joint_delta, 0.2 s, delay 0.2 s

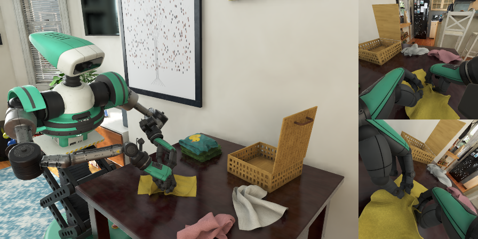R joints 83 26 -80 91 54 -52 33, 587 56 754, -1 11 -99, 79 61 6, 2, tips 17 40 122, 24 58 124, 6 57 123, -10 43 56, -22 42 51. L joints 35 46 -36 130 17 -69 94, 538 104 802, 29 -54 -79, -90 -43 -3, 0, tips 16 -43 122, 23 -56 125, 6 -54 124, -10 -43 56, -22 -42 51. Torso joints 140. Camera 1264 -603 1352, -63 71 -32, 75 66 -3

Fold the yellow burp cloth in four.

R499497499493501502497498t499509497i499495498m500496499r500500500l500500500 L501500500499501500499500t500490496i499507498m500505498r500500500l500500500
